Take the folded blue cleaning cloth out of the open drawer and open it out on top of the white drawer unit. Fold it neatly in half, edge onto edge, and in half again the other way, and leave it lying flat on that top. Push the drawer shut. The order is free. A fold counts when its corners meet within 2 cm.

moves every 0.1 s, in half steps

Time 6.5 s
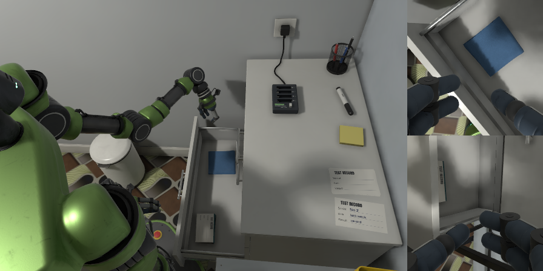C554 R423790370579561506561421505010t500486646i512513647m488513647e441745299 L479784481498600502569502428029t500524645i512477646m488477646e412725426

R500554498e500556500 L500554498e500554502
R500554498e500556500 L500552498e500554500
R500552498e500556500 L500552498e500554500
R500556498e500556500 L500554498e500554500
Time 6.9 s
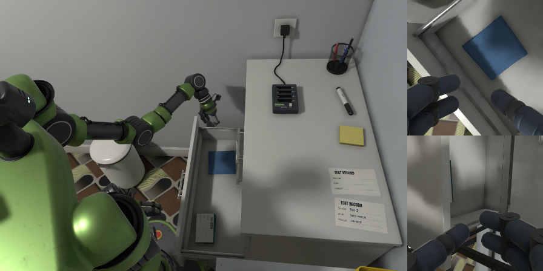C554 R422799370579561506561421505010t500486646i512513647m488513647e441754299 L479793481498600502569502428029t500524645i512477646m488477646e412734427

R500556498e500556500 L500554498e500554500
R500554498e500556500 L500554498e500554502
R500552498e500556500 L500552498e500554502
R500554498e500556500 L500554498e500554502
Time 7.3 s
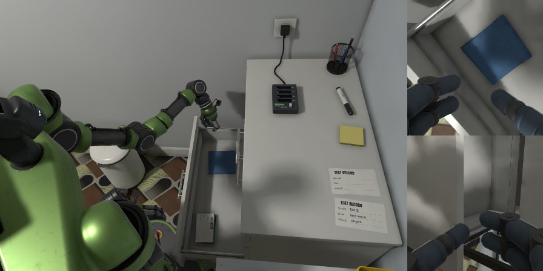C554 R422808370579561506561421505010t500486646i512513647m488513647e441763299 L479802481498600502569502428029t500524645i512477646m488477646e412742427

R500554498e500556500 L500552498e500554500
R500556498e500556500 L500554498e500554500
R500556498e500556500 L500554498e500554502
R500554500e500556500 L500552498e500554502
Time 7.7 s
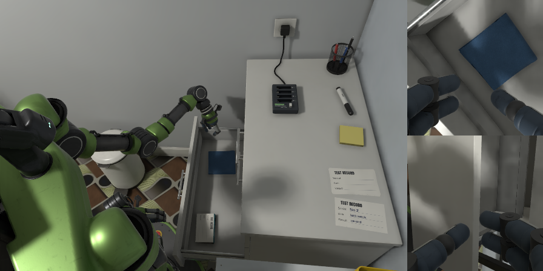C554 R422817370579561506561421505010t500486646i512513647m488513647e441772299 L479811480498600502569502428029t500524645i512477646m488477646e412751426

R500552500e500556500 L500550498e500554502
R500554500e500556500 L500552498e500554502
R500554498e500556500 L500552498e500554502
R500556498e500556500 L500554498e500554502
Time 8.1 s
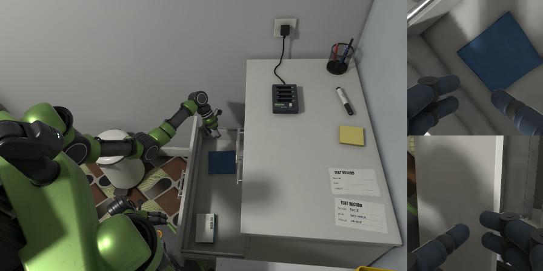C554 R422826370579561506561421505010t500486646i512513647m488513647e441781299 L479820480498600502569502428029t500524645i512477646m488477646e412760426

R500554498e500556500 L500552500e500554502
R500554498e500556500 L500554500e500556502
R500554498e500556500 L500554500e500556502
R500556498e500556500 L500554498e500556500
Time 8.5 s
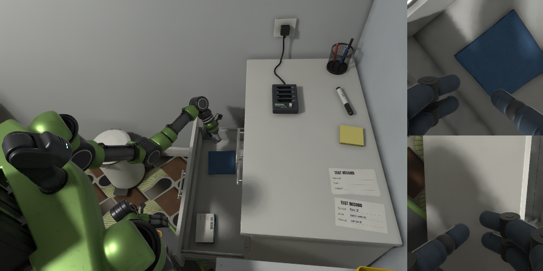C554 R422835370579561506561421505010t500486646i512513647m488513647e441790299 L479829481498600502569502428029t500524645i512477646m488477646e412769427

R500554498e500556500 L500552498e500556500
R500548500e500556500 L500546498e500556500
R500540500e500552500 L500540498e500552500
R500530500e500542500 L500530498e500542500
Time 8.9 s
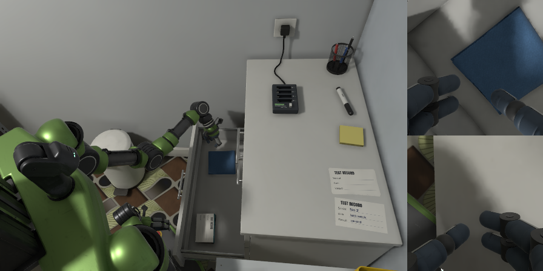C554 R422843370579561506561421505010t500486646i512513647m488513647e441799299 L479837481498600502569502428029t500524645i512477646m488477646e412778426

R500522498e500528500 L500520498e500528500
L500512498
hold
hold
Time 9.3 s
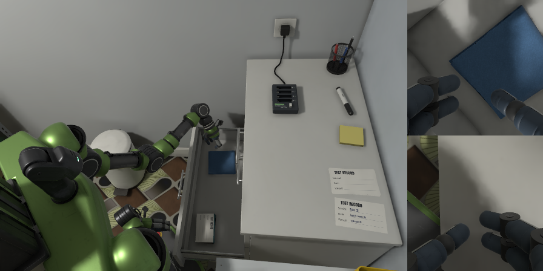C554 R422845370579561506561421505010t500486646i512513647m488513647e441802299 L479840480498600502569502428029t500524645i512477646m488477646e412782426

hold
hold
L500516498500502500500
L499538496
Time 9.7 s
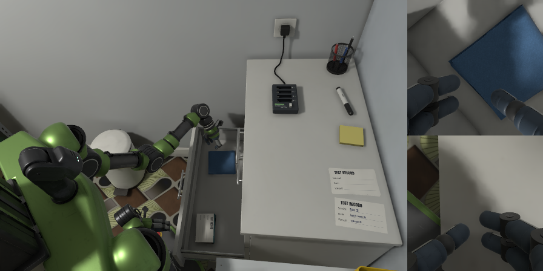C554 R422845370579561506561421505010t500486646i512513647m488513647e441802299 L479841480498600502569502427029t500524645i512477646m488477646e412782426

L497568495500506500500
L497588495500506500500
L499594494500506500500
L499588494
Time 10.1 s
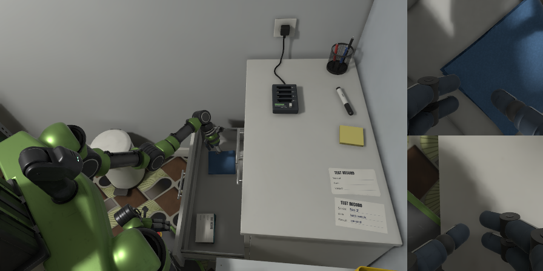C554 R422846370579561506561421505010t500486646i512513647m488513647e441802299 L479855480498600501567502425029t500524645i512477646m488477646e413781428

L499570496
L499552496502502500500
L500528500
L500514498
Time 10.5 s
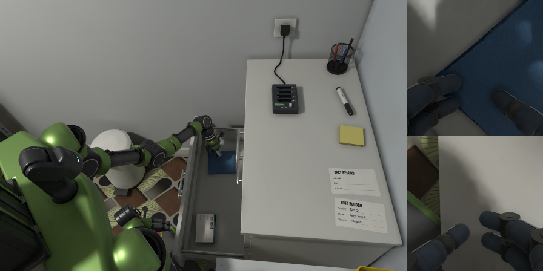C554 R422846370579561506561421505010t500486646i512513647m488513647e441802299 L478863479498600502566502425029t500524645i512477646m488477646e415778430

hold
hold
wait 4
L500500500
hold
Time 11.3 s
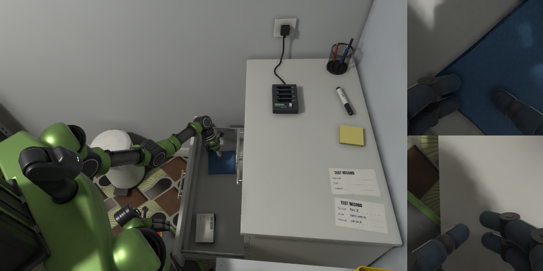C554 R422846370579561506561421505010t500486646i512513647m488513647e441802299 L478864479498600502566502425029t500524645i512477646m488477646e415778430

L500502500
hold
L500502498
L500502498
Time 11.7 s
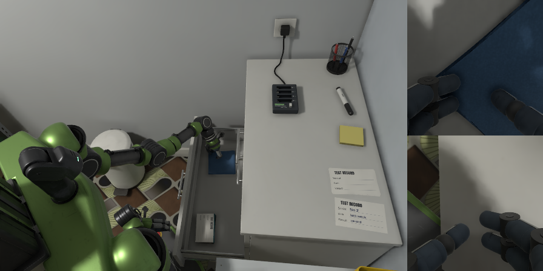C554 R422846370579561506561421505010t500486646i512513647m488513647e441802299 L478864479498600502566502425029t500524645i512477646m488477646e415777430

L500502498
L500502498
L500502500
hold
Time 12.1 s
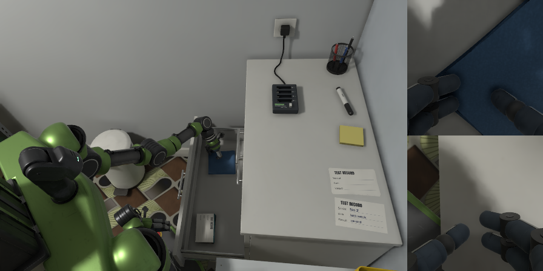C554 R422846370579561506561421505010t500486646i512513647m488513647e441802299 L479865479498600502566502425029t500524645i512477646m488477646e415777431

L500502500
L498502499
L498502499
L500502498
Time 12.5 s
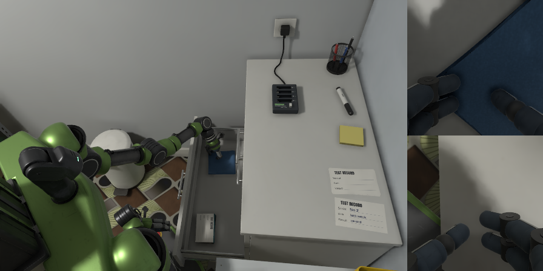C554 R422846370579561506561421505010t500486646i512513647m488513647e441802299 L478866479498600502566502425029t500524645i512477646m488477646e416777431

L500502498
L500502498
L500502498
L500504498
hold
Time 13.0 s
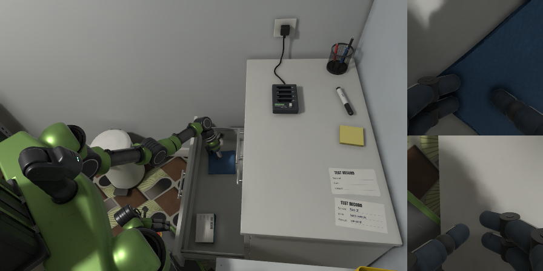C554 R422846370579561506561421505010t500486646i512513647m488513647e441802299 L479866480498600502566503425029t500524645i512477646m488477646e416776431

L500498498
hold
hold
hold
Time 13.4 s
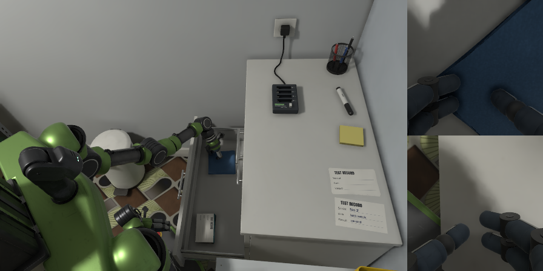C554 R422846370579561506561421505010t500486646i512513647m488513647e441802299 L479866479498600502566503425029t500524646i512477646m488477646e416776431

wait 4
Lt500501501
hold
hold
Lm500499501
hold
Li500499501
hold
hold
Lt500494500i500506500m500506500
hold
Lt500494499i500506499m500506499
Lt500494498i500504499m500505499
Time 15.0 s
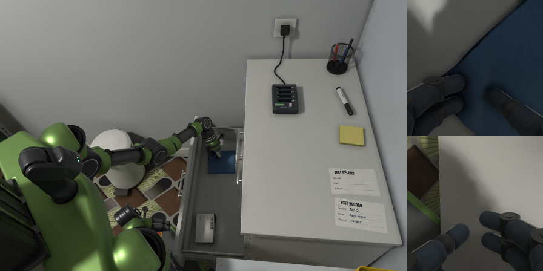C554 R422846370579561506561421505010t500486646i512513647m488513647e441802299 L479866479498600502566503425020t500519646i512482647m488482647e416776431

Lt500486495i500510497m500510497
Lt500481492i500515495m500515495
Lt500486494i500512496m500511496
Lt500495499i500505499m500505499
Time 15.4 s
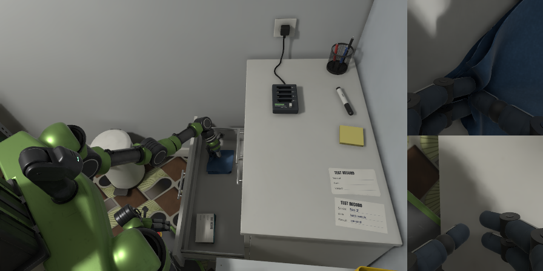C554 R422846370579561506561421505010t500486646i512513647m488513647e441802299 L478866479498600502566503425000t500505641i512492644m488492644e416776431

Lt500500501i500501500m500501500
Lt500502502i500499501m500500501
Lt500503502m500500501
Lt500503502i500498501m500499501
Lt500503502
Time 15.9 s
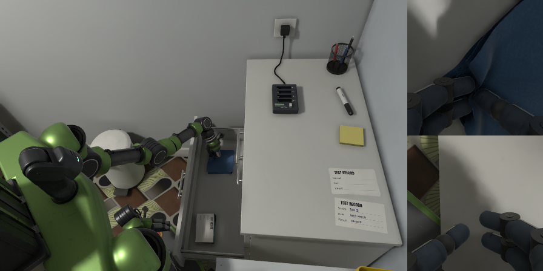C554 R422846370579561506561421505010t500486646i512513647m488513647e441802299 L479866479498600502566502425000t500508644i512491645m488491645e416776431

Li500498501
Lt500502501m500499501
hold
Lt500497499i500502500m500502500
Lt500493497i500505499m500505498
Lt500491496i500507498m500507497
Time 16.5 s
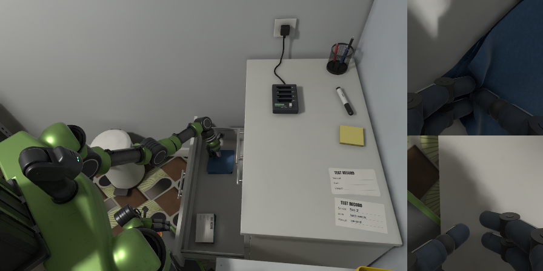C554 R422846370579561506561421505010t500486646i512513647m488513647e441802299 L479866479498600502566502425000t500506643i512492645m488493645e416776431

Li500506498
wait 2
L498484499
L498470499
L498458499
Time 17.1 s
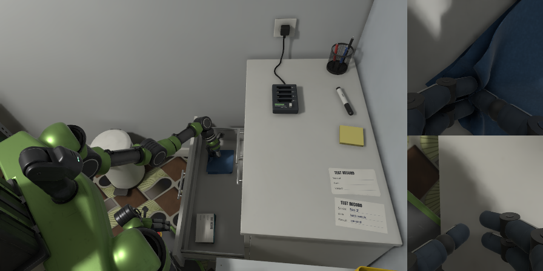C554 R422846370579561506561421505010t500486646i512513647m488513647e441802299 L478864479498600502566502425000t500506643i512493645m488493645e415777430

L500452500
L500456500
L500460500
hold
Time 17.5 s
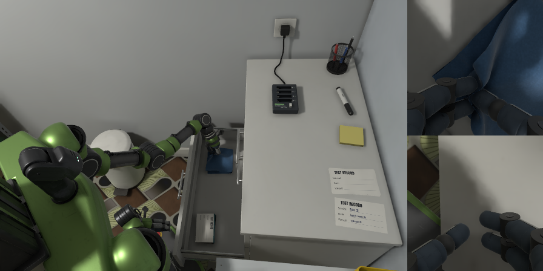C554 R422846370579561506561421505010t500486646i512513647m488513647e441802299 L478858480498600502566503425000t500506643i512493645m488493645e413780428

L500484498
hold
hold
L500498498
hold
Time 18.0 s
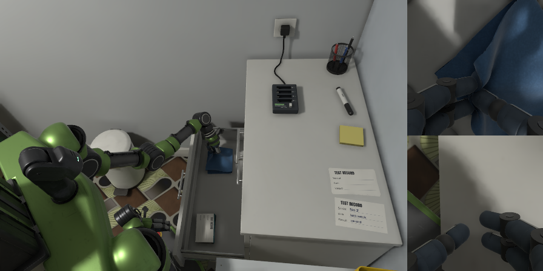C554 R422846370579561506561421505010t500486646i512513647m488513647e441802299 L478856479498600502566502425000t500506643i512493645m488493645e413780428

L500488498
L500470500
L500452500
L500436500
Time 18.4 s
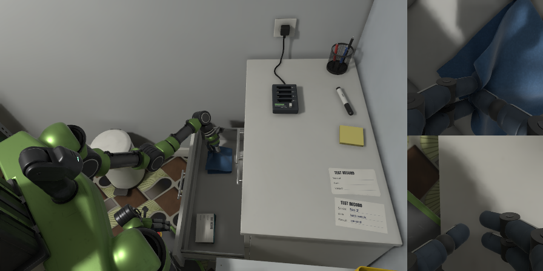C554 R422846370579561506561421505010t500486646i512513647m488513647e441802299 L478853479498600502566502425000t500506643i512493645m488493645e412781427

L500426498
L500418498500500498500
L497410497501500496500
L497400497502500491500
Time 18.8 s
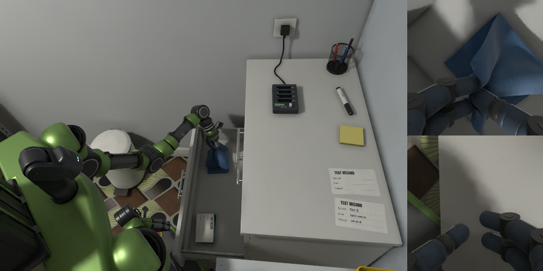C554 R422846370579561506561421505010t500486646i512513647m488513647e441802299 L478840479500600502566502425000t500506643i512493645m488493645e411783426

L497390495503498487500
L496378493504498483500
L496372491506498480500
L496366491505498478500
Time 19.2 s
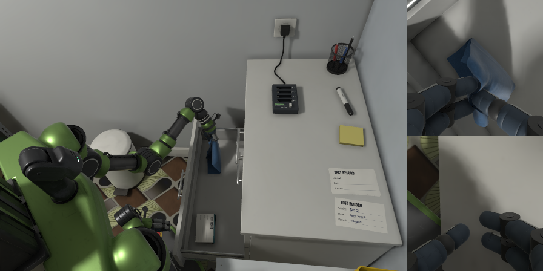C554 R422846370579561506561421505010t500486646i512513647m488513647e441802299 L478822479508600504567498425000t500506643i512493645m488493645e408785424

L496364491507498476500
L494364491507498476500
L494364491507498476500
L495364489505498476500
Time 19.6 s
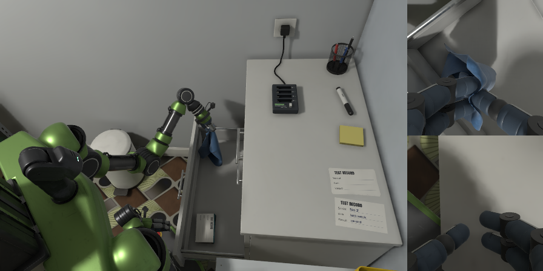C554 R422846370579561506561421505010t500486646i512513647m488513647e441802299 L478800478521597508567492426000t500506643i512493645m488493645e407785425

L495364487504498474500
L496364484504498474500
L495364481504498474500
L498364476504498472500
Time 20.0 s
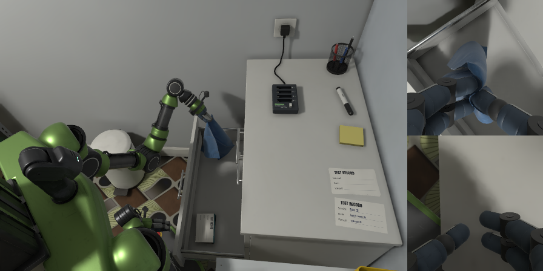C554 R422846370579561506561421505010t500486646i512513647m488513647e441802299 L477778476535593511566484427000t500506643i512493645m488493645e407783428

L499362469504500472500
L500362465503500470500
L501364459501500471500
L503364452501502471500
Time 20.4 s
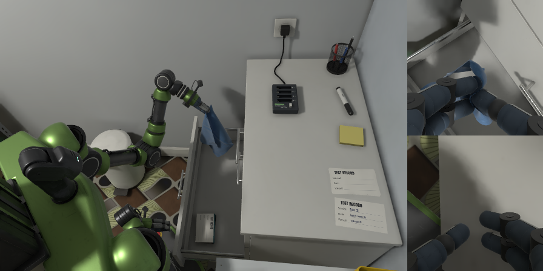C554 R422846370579561506561421505010t500486646i512513647m488513647e441802299 L478756471549586513563476426000t500506643i512493645m488493645e409780432

L504364446499502469500
L505364441499502469500
L503370442499502469500
L504378446499504471500
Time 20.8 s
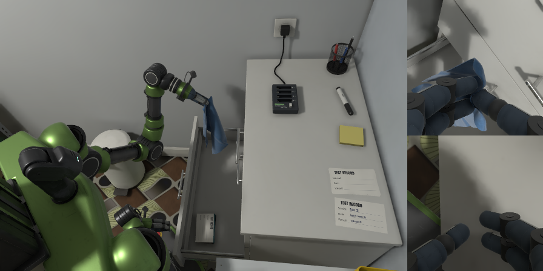C554 R422846370579561506561421505010t500486646i512513647m488513647e441802299 L479734462563577513558465426000t500506643i512493645m488493645e412774437

L503396452498504476500
L503420462500502482500
L502446475499502486500
L501470485
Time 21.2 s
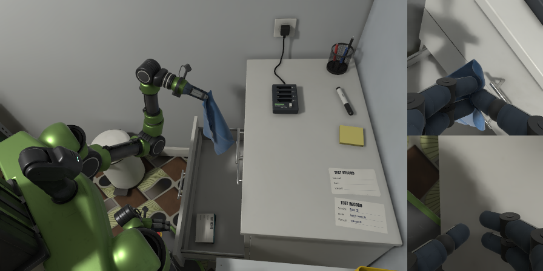C554 R422846370579561506561421505010t500486646i512513647m488513647e441802299 L480720456571569512552459425000t500506643i512493645m488493645e415770440

hold
hold
hold
hold
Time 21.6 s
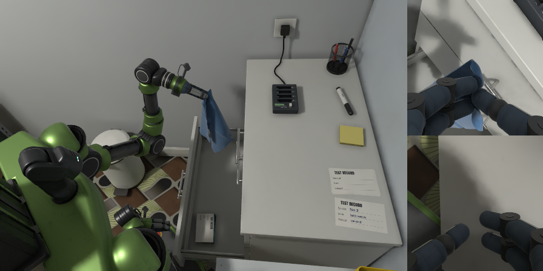C554 R422846370579561506561421505010t500486646i512513647m488513647e441802299 L480718455573568511551457425000t500506643i512493645m488493645e415770440

hold
hold
hold
hold
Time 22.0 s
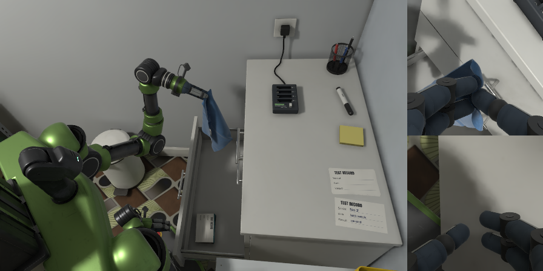C554 R422846370579561506561421505010t500486646i512513647m488513647e441802299 L480718455573568511551457425000t500506643i512493645m488493645e415770440

hold
hold
hold
hold
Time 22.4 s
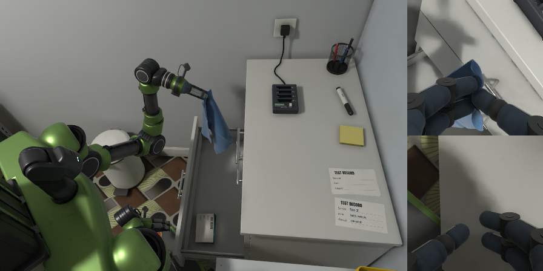C554 R422846370579561506561421505010t500486646i512513647m488513647e441802299 L480718455573568511551457425000t500506643i512493645m488493645e415770440

hold
hold
hold
hold
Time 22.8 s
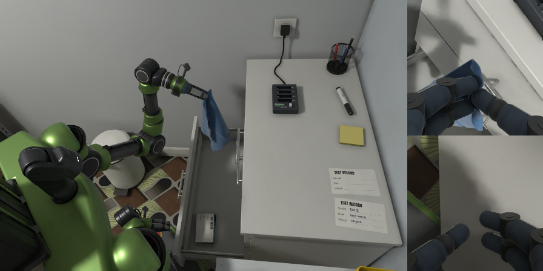C554 R422846370579561506561421505010t500486646i512513647m488513647e441802299 L480718455573568511551457425000t500506643i512493645m488493645e415770440

hold
hold
hold
hold
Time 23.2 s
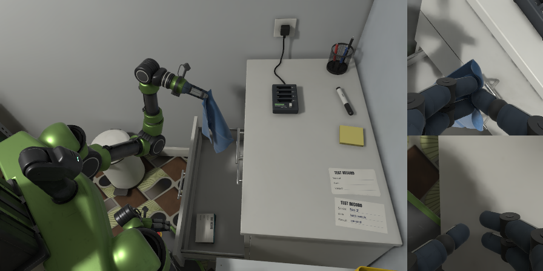C554 R422846370579561506561421505010t500486646i512513647m488513647e441802299 L480718455573568511551457425000t500506643i512493645m488493645e415770440

hold
hold
hold
hold
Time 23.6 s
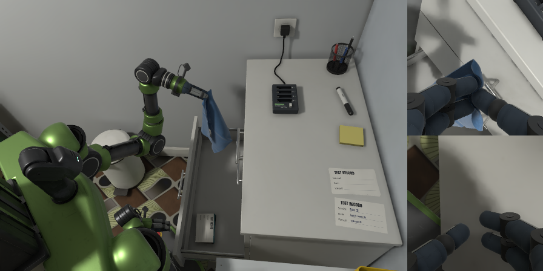C554 R422846370579561506561421505010t500486646i512513647m488513647e441802299 L480718455573568511551457425000t500506643i512493645m488493645e415770440

hold
hold
hold
hold
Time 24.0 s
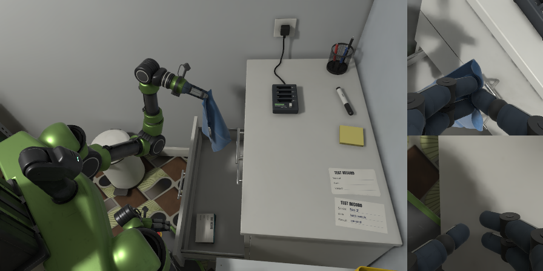C554 R422846370579561506561421505010t500486646i512513647m488513647e441802299 L480718455573568511551457425000t500506643i512493645m488493645e415770440

hold
R516500496
R532500495
R548500493
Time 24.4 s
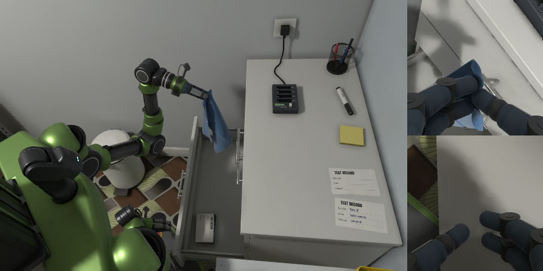C554 R424846370579562506561421505010t500486646i512513647m488513647e441802298 L480718455573568511551457425000t500506643i512493645m488493645e415770440

R554500493
R558500494
R562500494
R572498491
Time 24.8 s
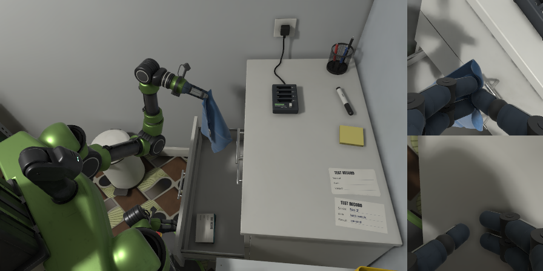C554 R433846369578562506562421505007t500486646i512513647m488508645e444802293 L480718455573568511551457425000t500506643i512493645m488493645e415770440

R587500488
R600502487m500507502
R602502486m500508503
R602502488m500508503
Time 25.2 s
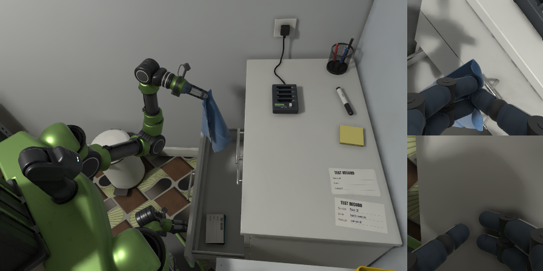C554 R447846368579562505561421505007t500486646i512512647m488509645e447802286 L480718455573568511551457425000t500506643i512493645m488493645e415770440

R602500488m500508503
R602500488m500509503
R602500488m500510503
R602500488 L500498498
